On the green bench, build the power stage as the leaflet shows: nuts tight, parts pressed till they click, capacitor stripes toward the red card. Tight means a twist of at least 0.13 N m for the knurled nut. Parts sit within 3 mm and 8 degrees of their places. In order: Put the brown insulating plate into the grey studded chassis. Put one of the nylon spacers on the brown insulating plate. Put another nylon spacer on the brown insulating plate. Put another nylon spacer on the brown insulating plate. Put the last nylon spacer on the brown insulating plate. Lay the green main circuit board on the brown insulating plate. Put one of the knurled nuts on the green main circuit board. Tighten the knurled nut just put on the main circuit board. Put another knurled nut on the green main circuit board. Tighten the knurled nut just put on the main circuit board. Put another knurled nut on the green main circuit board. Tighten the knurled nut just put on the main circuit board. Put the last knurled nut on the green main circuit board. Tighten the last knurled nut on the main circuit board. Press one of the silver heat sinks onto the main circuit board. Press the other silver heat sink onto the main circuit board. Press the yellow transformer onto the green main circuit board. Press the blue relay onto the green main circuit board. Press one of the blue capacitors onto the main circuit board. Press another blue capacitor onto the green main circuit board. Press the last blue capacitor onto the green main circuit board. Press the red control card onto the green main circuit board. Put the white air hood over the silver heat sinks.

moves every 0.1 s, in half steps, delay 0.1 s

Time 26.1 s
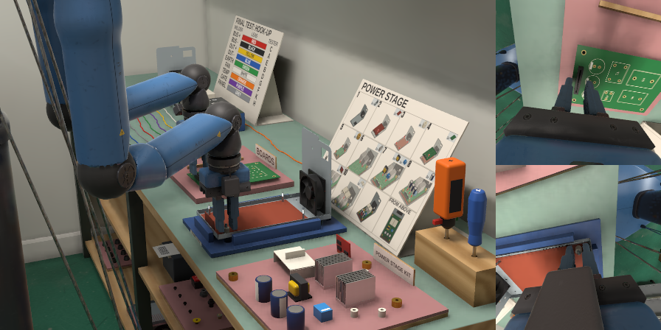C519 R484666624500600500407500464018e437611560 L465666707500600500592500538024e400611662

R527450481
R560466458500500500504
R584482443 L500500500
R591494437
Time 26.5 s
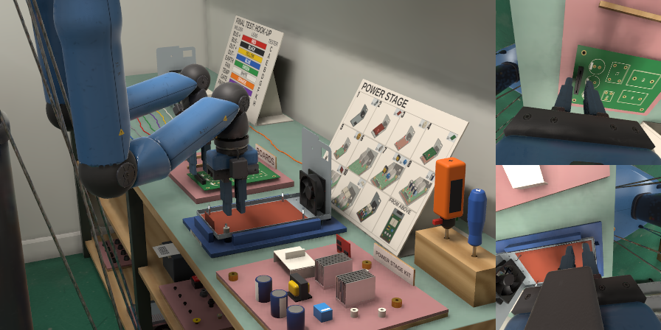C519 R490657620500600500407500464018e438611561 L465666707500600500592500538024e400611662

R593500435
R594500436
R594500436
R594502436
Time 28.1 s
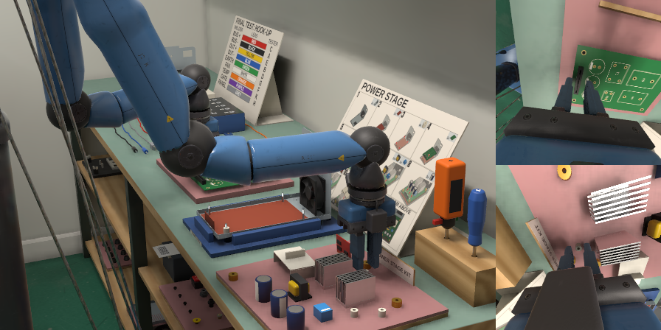C519 R549669579500600500407500464022e471605566 L465666707500600500592500538024e400611662

R500510500
R500518500
R500520500
R500516500500500500484
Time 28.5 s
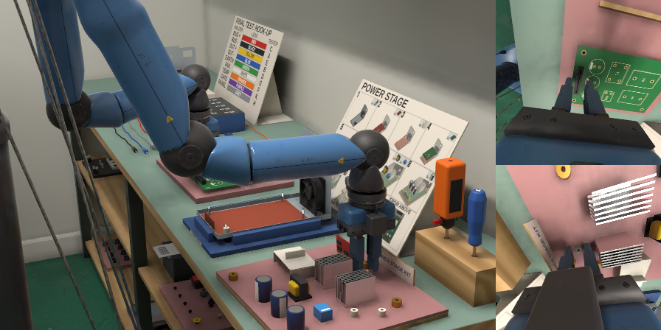C519 R549672579500600500407500464022e471605566 L465666707500600500592500538024e400611662

R500508500
hold
hold
R500500500
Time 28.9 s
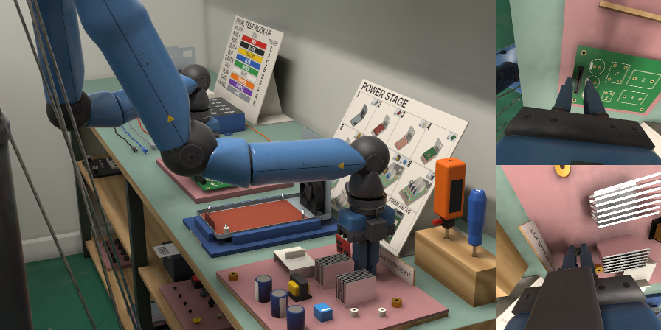C519 R549674579500600500407500464012e471605566 L465666707500600500592500538024e400611662

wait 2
R500494500
R500484500
R500462500
R495440504
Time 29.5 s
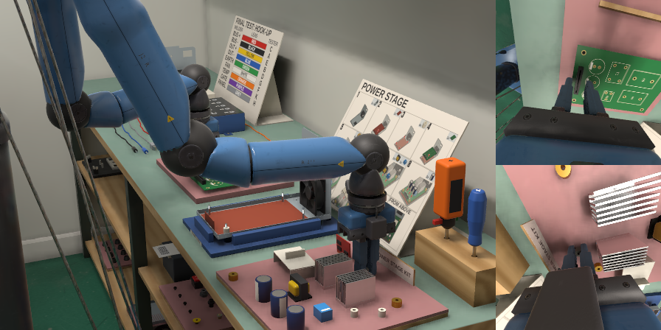C519 R549672579500600500407500464012e471605566 L465666707500600500592500538024e400611662

R475436523
R449446547
R429468566
R418490578
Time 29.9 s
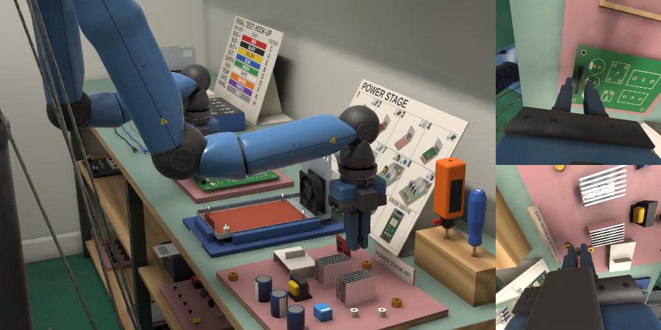C519 R544660584500600500407500464012e466606567 L465666707500600500592500538024e400611662

R412500582
R411500583
R411500583
R411502583
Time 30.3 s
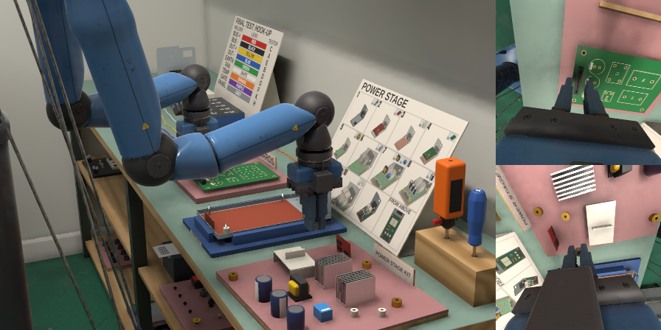C519 R523658604500600500407500464012e451610568 L465666707500600500592500538024e400611662

R411502583
R412500582
R412500582
R411500583
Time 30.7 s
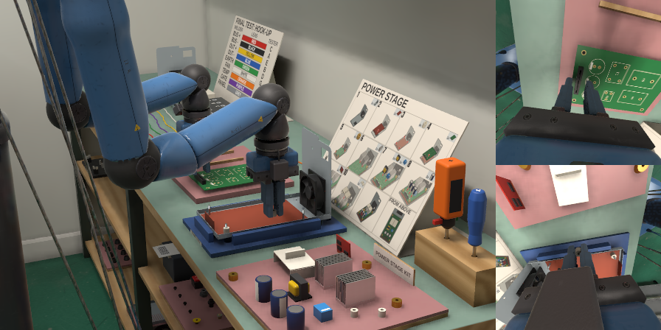C519 R506658620500600499407500464012e446610568 L465666707500600500592500538024e400611662

R411500583
R411502583
R418506578
R425510571
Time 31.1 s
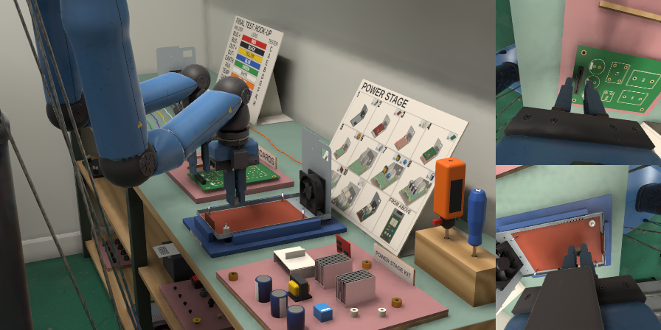C519 R484658640500600499407500464012e444610573 L465666707500600500592500538024e400611662

R445520551
R467528530
R486518515
R496506505
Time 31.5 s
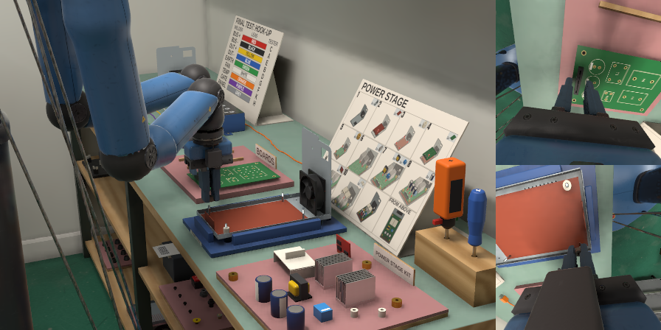C519 R474662649500600500407500464012e444610576 L465666707500600500592500538024e400611662

hold
hold
hold
R498502499
R500506497
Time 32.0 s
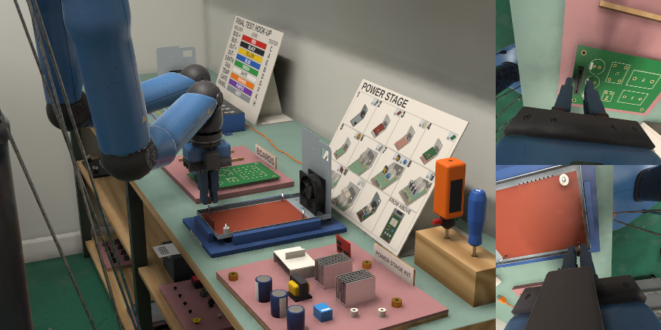C519 R474663650500600500407500464012e444610576 L465666707500600500592500538024e400611662

R500510497
R500510500
R500510500
R500512500
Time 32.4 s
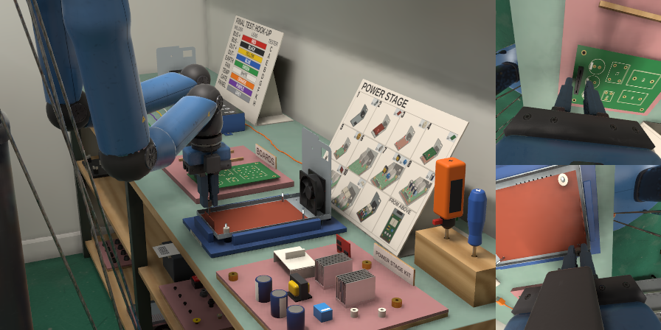C519 R474665650500600500407500464012e444610576 L465666707500600500592500538024e400611662

R500510500
R500510500
R500510500
R500510500
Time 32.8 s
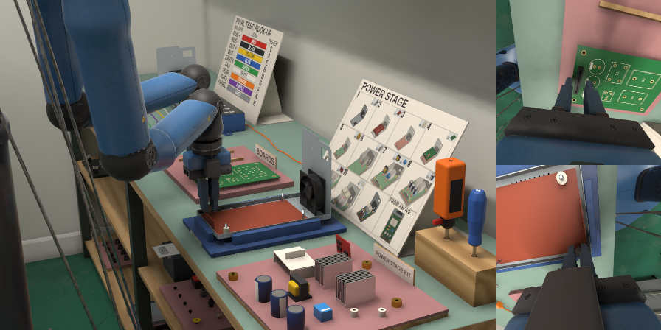C519 R474668650500600500407500464012e444610576 L465666707500600500592500538024e400611662

R500508500
R500508500
hold
hold
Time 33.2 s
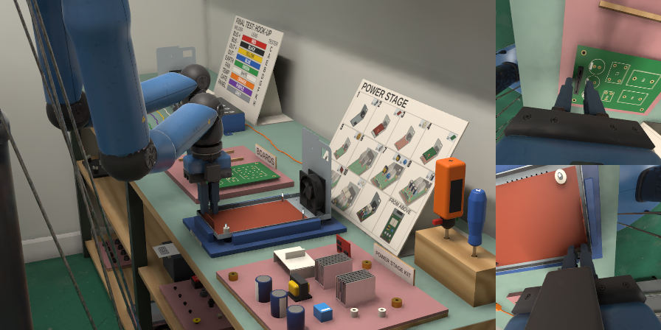C519 R474670650500600500407500464012e444610576 L465666707500600500592500538024e400611662

hold
R500500500500500500510
R500500500500500500507
hold
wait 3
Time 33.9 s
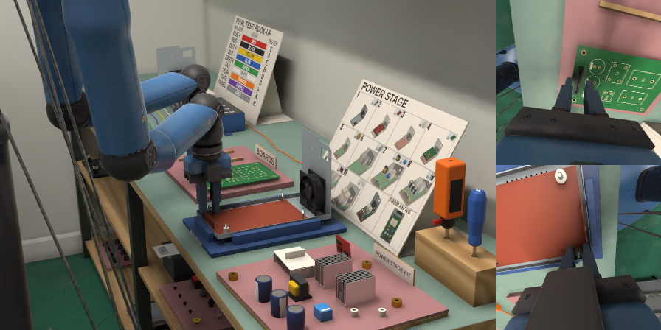C519 R474670650500600500407500464019e444610576 L465666707500600500592500538024e400611662

R500492500
R500478500
R502462494
R507446488
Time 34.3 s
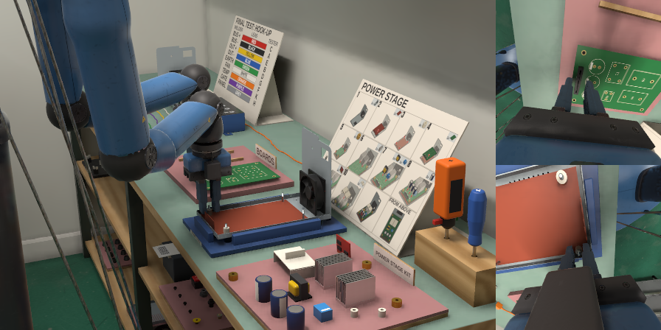C519 R474668650500600500407500464019e444610576 L465666707500600500592500538024e400611662

R521442466
R540448435
R553466412500500500508
R561484401
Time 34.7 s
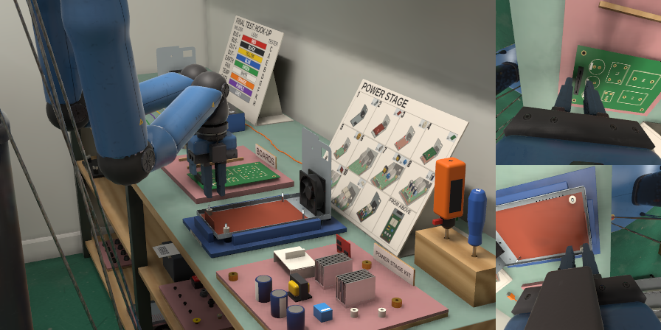C519 R479656642500600500407500464019e443610571 L465666707500600500592500538024e400611662

R563496397
R565500396
R563502397
R562502396
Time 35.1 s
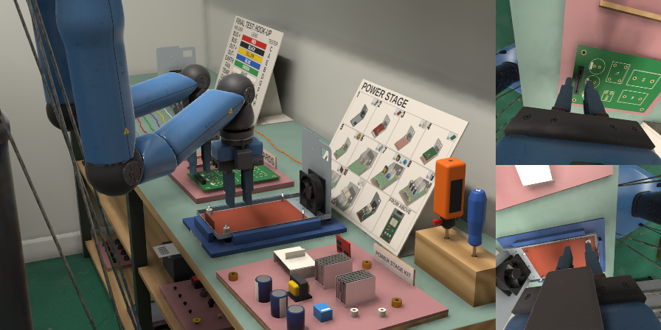C519 R494654617499600501407500464027e438611561 L465666707500600500592500538024e400611662

R565500396
R565502396
R565502396
R565502396
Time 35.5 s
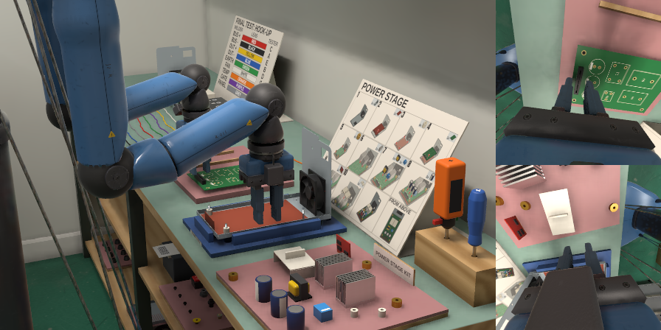C519 R506654597499600501407500464027e437611560 L465666707500600500592500538024e400611662

R565500396
R565500396
R565500396
R565502396
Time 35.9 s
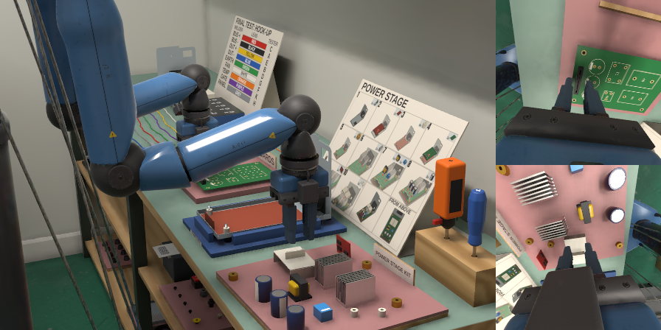C519 R520654574500600501407500464027e443611561 L465666707500600500592500538024e400611662

R565502396
R565500396
R553520412
R535558441
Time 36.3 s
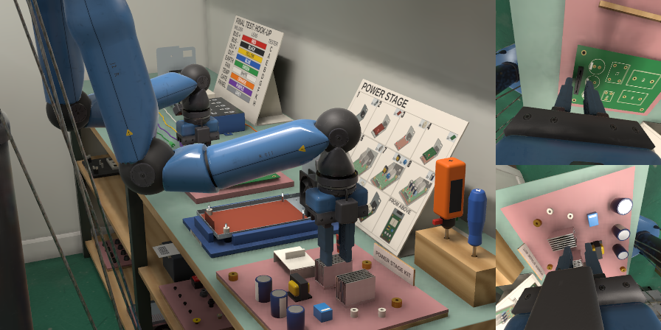C519 R535654552500600501407500464027e456609559 L465666707500600500592500538024e400611662

R519576469
R507564488
R500542497
hold
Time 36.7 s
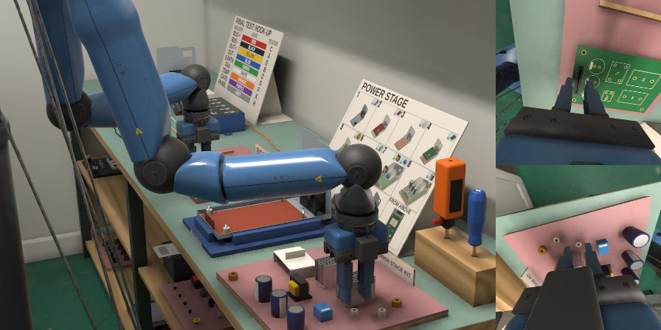C519 R540667543499600501407500464027e461608556 L465666707500600500592500538024e400611662

R500504500
hold
hold
R500510500
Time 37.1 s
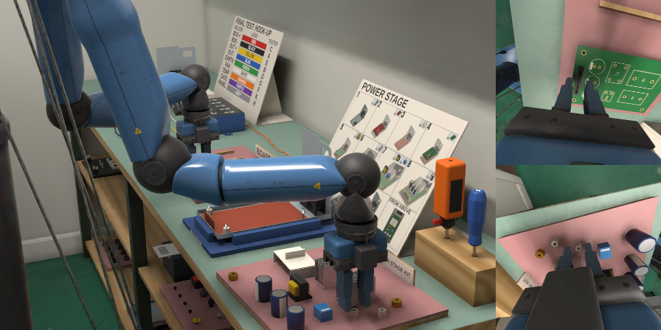C519 R540670543500600500407500464027e461608556 L465666707500600500592500538024e400611662

R500518500
R500518500
R500516500500500500480
R500510500
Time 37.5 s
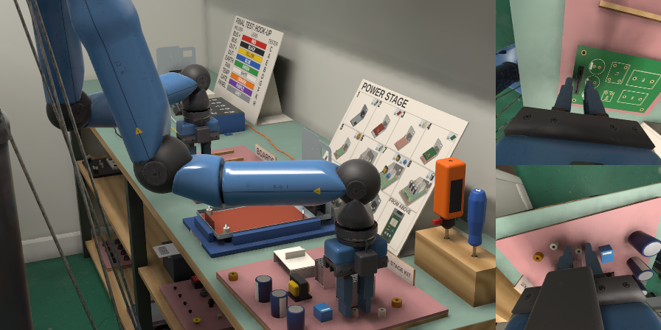C519 R540673543500600500407500464027e461608556 L465666707500600500592500538024e400611662

hold
hold
hold
hold
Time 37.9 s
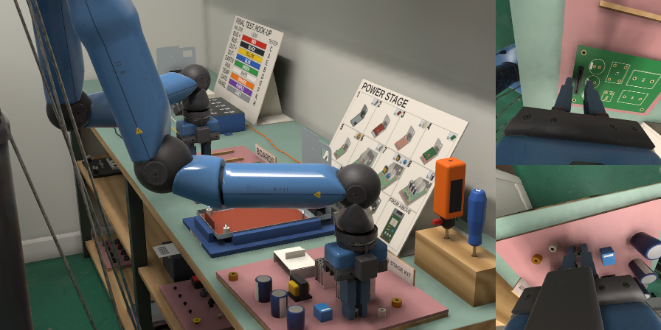C519 R540674543500600500407500464012e461608556 L465666707500600500592500538024e400611662

R500498500
R500494500
R500484500
R500462500
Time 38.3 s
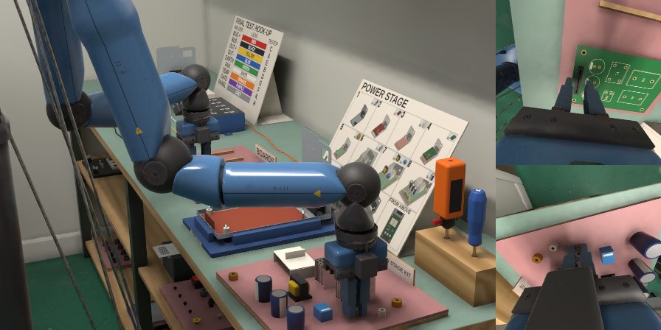C519 R540673543500600500407500464012e461608556 L465666707500600500592500538024e400611662

R499438504
R495426524
R488430549
R484456581
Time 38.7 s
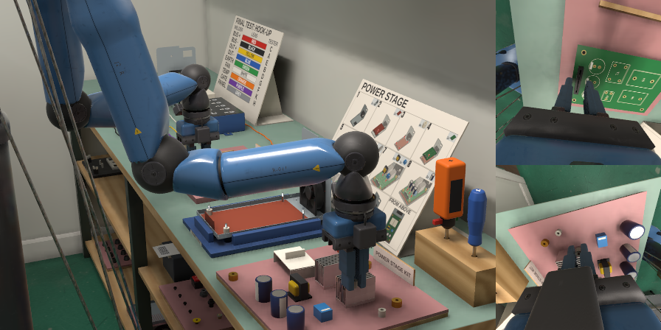C519 R539659547500600500407500464012e460608557 L465666707500600500592500538024e400611662

R479486607
R476500617
R476500617
R476500617
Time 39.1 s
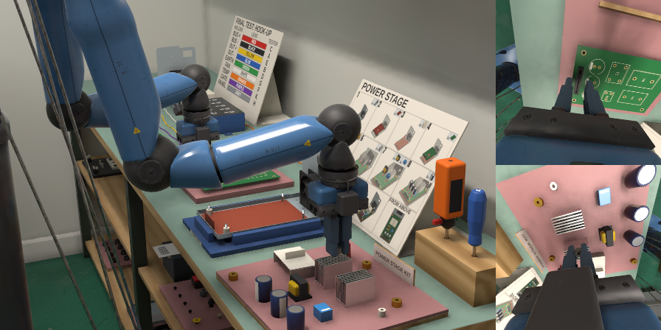C519 R534656570500600500407500464012e456609562 L465666707500600500592500538024e400611662

R476502617
R476502617
R476500617
R477500619
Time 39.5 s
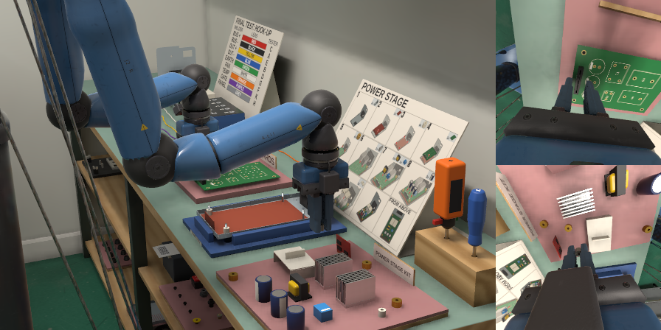C519 R528656599500600500407500464012e456609568 L465666707500600500592500538024e400611662

R477500619
R476500617
R476500617
R477500619
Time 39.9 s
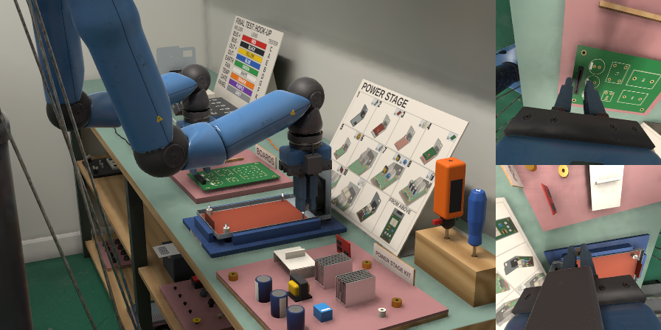C519 R524656622500600500407500464012e459608574 L465666707500600500592500538024e400611662

R477500619
R477500619
R476500617
R477508609
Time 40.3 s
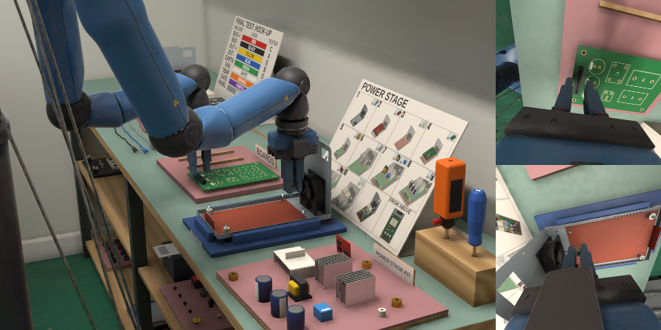C519 R518656651500600500407500464012e465601591 L465666707500600500592500538024e400611662

R480520595
R487532563
R494536531
R499524512
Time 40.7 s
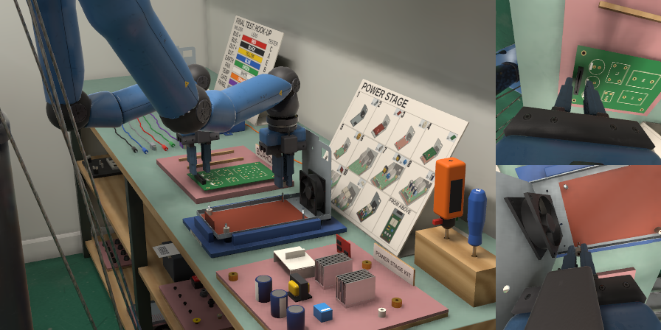C519 R515661665500600500407500464012e468596601 L465666707500600500592500538024e400611662

hold
hold
R498500499
hold
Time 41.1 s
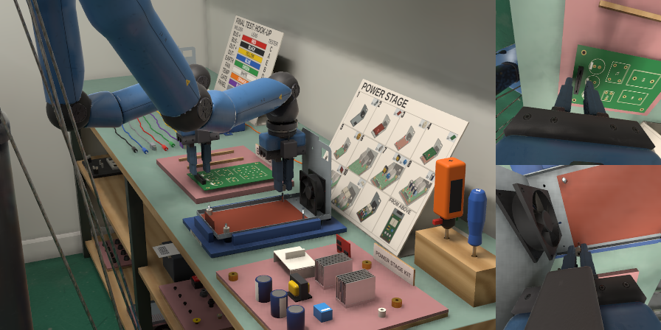C519 R515663666500600500407500464012e468595602 L465666707500600500592500538024e400611662

hold
R500502500
R500504500
R499506502
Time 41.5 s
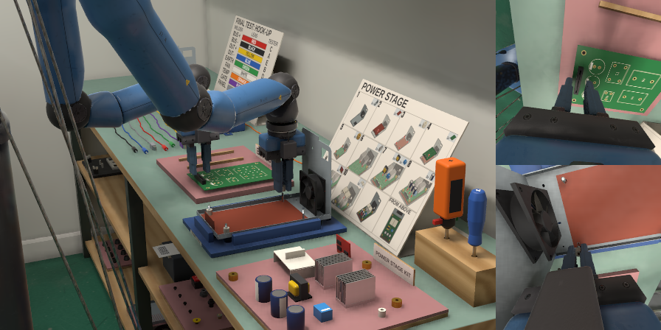C519 R515664666500600500407500464012e468595602 L465666707500600500592500538024e400611662

R499508502
R500510500
R500512500
R500512500
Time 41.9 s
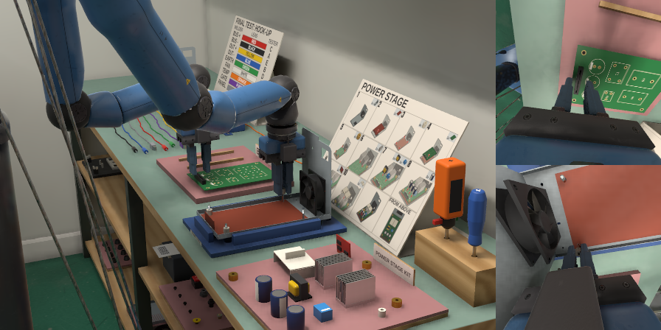C519 R515666666500600500407500464012e468595602 L465666707500600500592500538024e400611662

R500510500
R500510500
R500510500
R500508500
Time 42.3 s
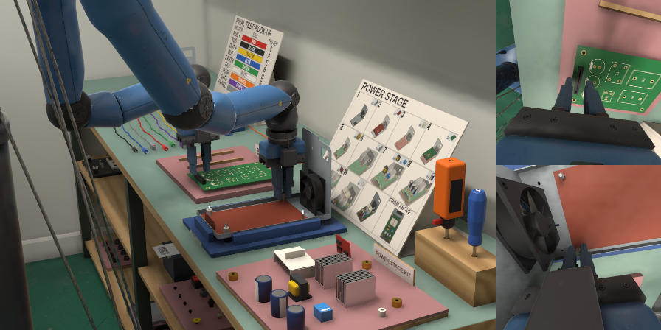C519 R515668666500600500407500464012e468595602 L465666707500600500592500538024e400611662

R500508500
R500506500
hold
R500500500
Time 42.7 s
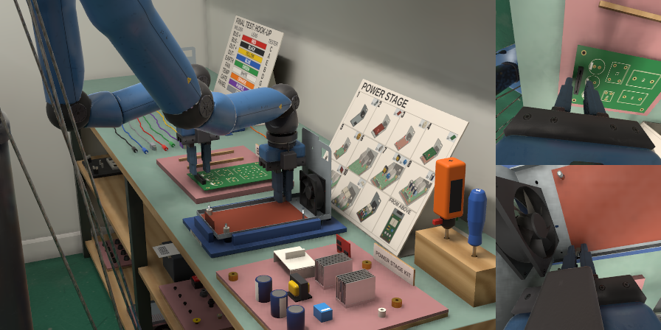C519 R515670666500600500407500464012e469594603 L465666707500600500592500538024e400611662

hold
hold
R500500500500500500510
R500500500500500500506
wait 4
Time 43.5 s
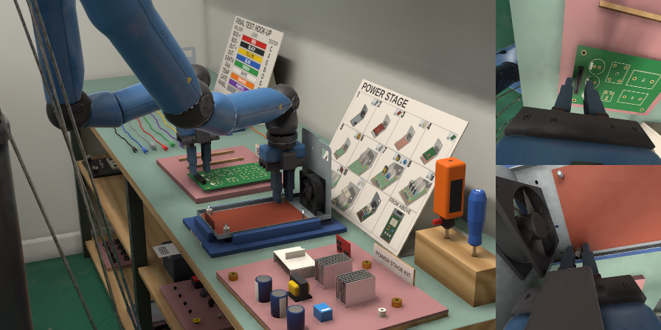C519 R515670666500600500407500464018e469594603 L465666707500600500592500538024e400611662

R500490500
R500478500
R498460499
R498440499
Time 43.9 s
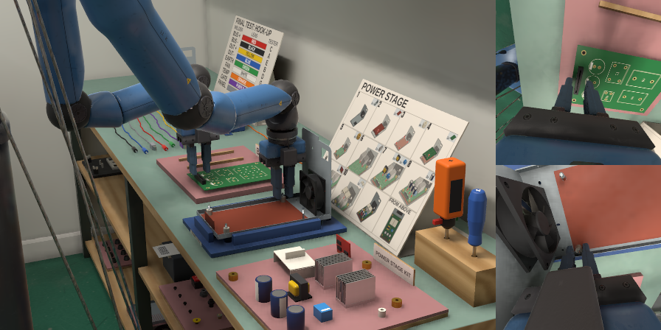C519 R515667666500600500407500464018e468595602 L465666707500600500592500538024e400611662

R502424491
R507410478
R515424448497500500508
R525462411
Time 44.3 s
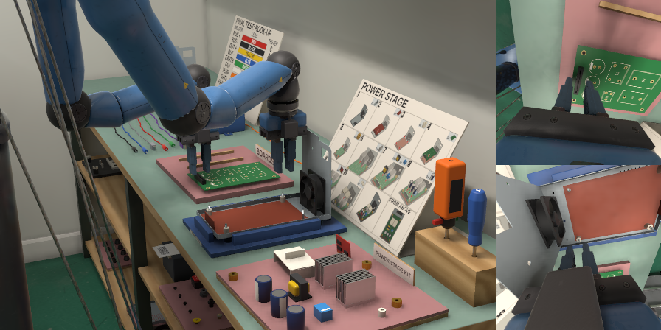C519 R516649663500600501407501464018e467597600 L465666707500600500592500538024e400611662

R535490386
R537500380500500500500
R534502380
R534502380
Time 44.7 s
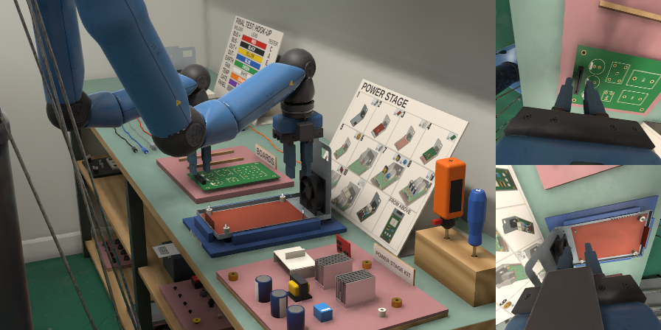C519 R524646635500600501407501464026e465604584 L466666707500600500592500538024e400611662

R536502381
R536502381
R537502380
R537502380
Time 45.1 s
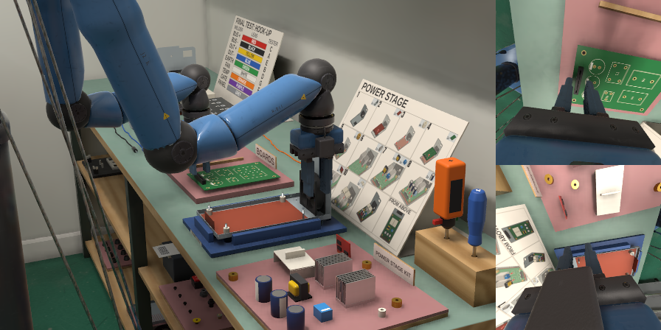C519 R531646612500600501407500464026e463606575 L465666707500600500592500538024e400611662

R535502378
R535500378
R534500380
R536500381
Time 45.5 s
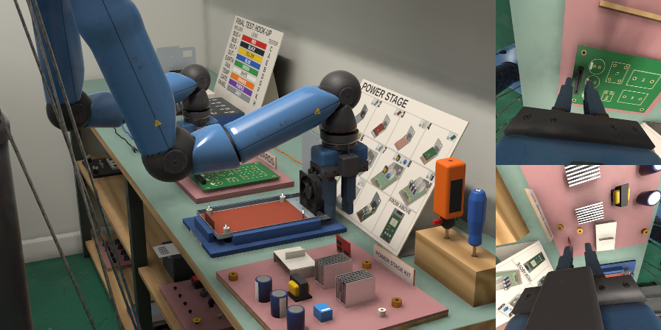C519 R539646585500600501407500464026e463607567 L465666707500600500592500538024e400611662

R537500380
R537500380
R533514384
R533534392
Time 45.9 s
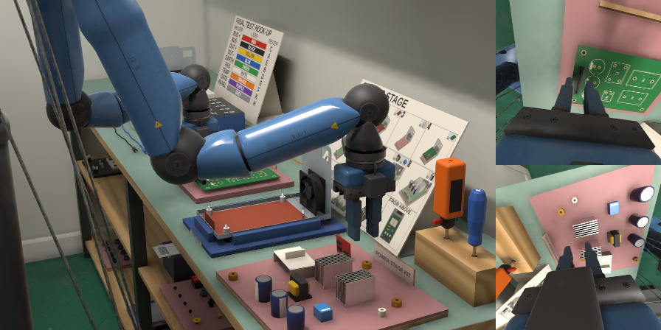C519 R547646559500600501407500464026e468606561 L465666707500600500592500538024e400611662

R526560414
R517586448
R507590475
R500570493
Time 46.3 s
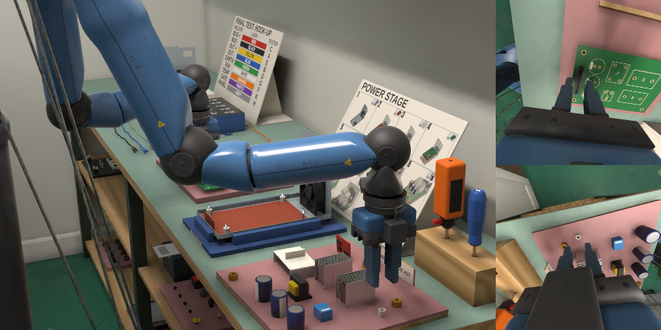C519 R551662543500600501407500464026e472604555 L465666707500600500592500538024e400611662

R500544500
hold
hold
R500500500
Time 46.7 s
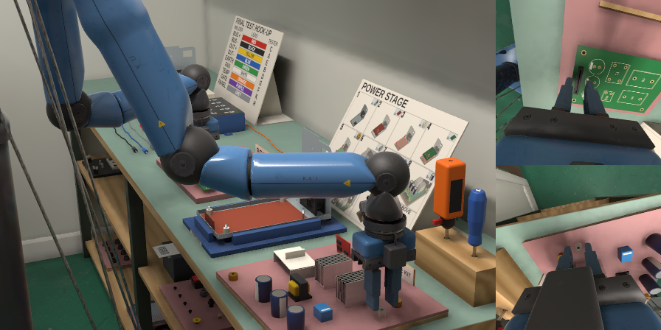C519 R551669543500600500407500464026e472604555 L465666707500600500592500538024e400611662

hold
R500506500
R501514498
R501520498
R500518500
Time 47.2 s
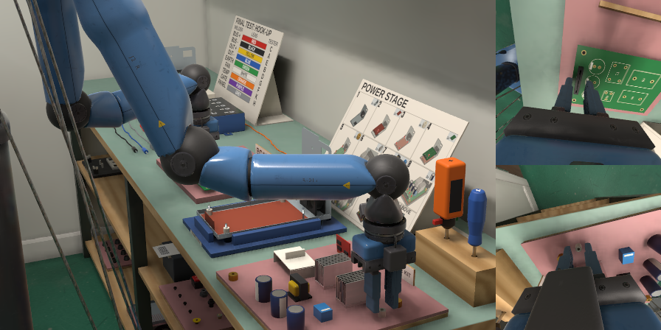C519 R551671543500600500407500464026e473604555 L465666707500600500592500538024e400611662

R500512500500500500481
R500506500
hold
hold
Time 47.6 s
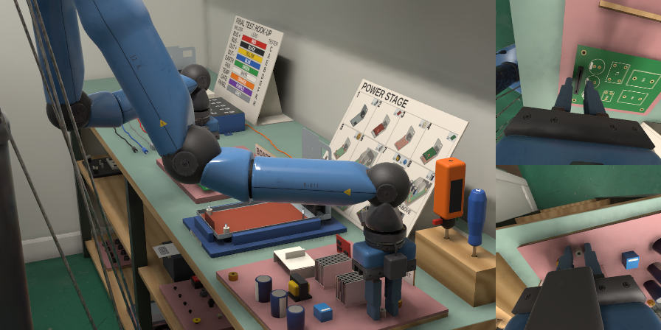C519 R552674543500600500407500464012e473604555 L465666707500600500592500538024e400611662

hold
hold
R500496500
R500490500
R500474500
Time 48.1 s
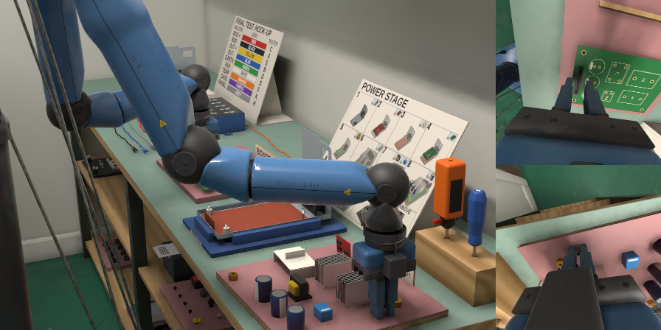C519 R551674543500600500407500464011e473604555 L465666707500600500592500538024e400611662

R499450502
R493434522
R484430553
R477444583
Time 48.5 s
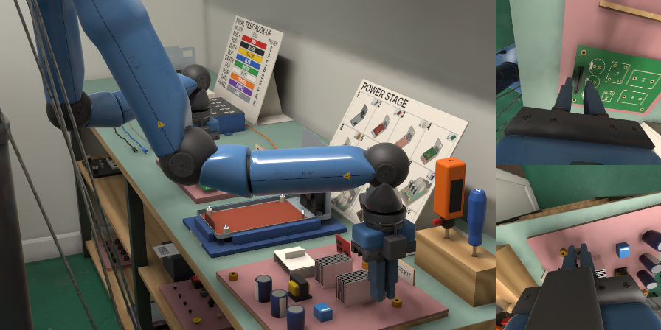C519 R551662546501600500407501464011e470605557 L465666707500600500592500538024e400611662

R471468604
R468488614
R468498617
R467502616
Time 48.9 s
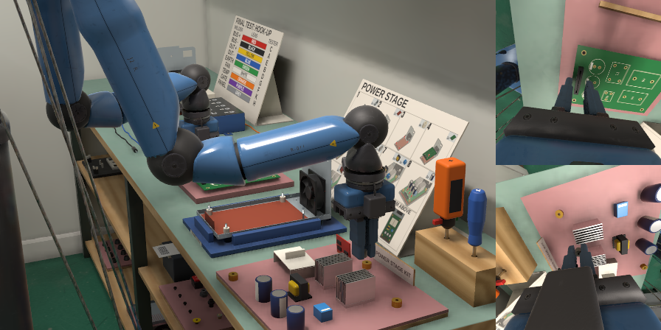C519 R545656566501600499407500464011e466607562 L465666707500600500592500538024e400611662

R467502616
R467502616
R468500617
R470500615
